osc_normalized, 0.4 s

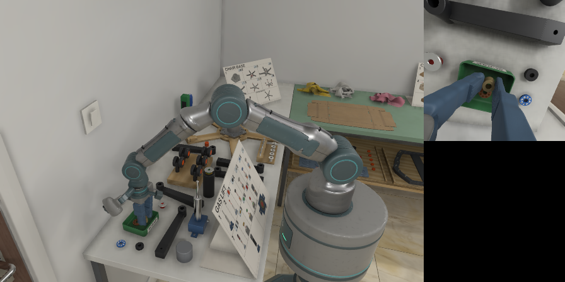R 699 0 43, 0 1 -100, 38 93 1, 22. Base. Camera 446 853 908, 0 -86 -52, -100 -1 1

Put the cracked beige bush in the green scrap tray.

[-0.004, 0.004, -0.119, -0.005, -0.007, -0.007, 0.69, 0.000, 0.000, 0.000]
